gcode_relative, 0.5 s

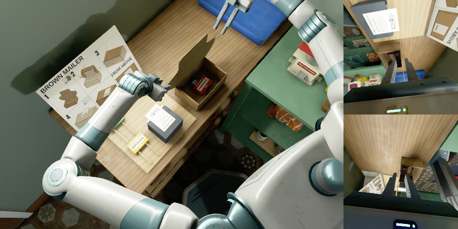R 688 -350 1070, -11 56 -82, -98 -21 -1, 30. L 611 12 1071, 14 -56 -81, 97 23 1, 30. Base. Camera 187 300 2069, 28 -22 -93, -60 -80 1

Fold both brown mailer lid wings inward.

T1 G91 G1 X-6.4 Y33.9 Z-48.6 A-0.1 B0.1 C0.1 S29.9
T2 G91 G1 X8.1 Y-29.9 Z-47.5 A-0.2 B0.0 C-1.2 S30.0
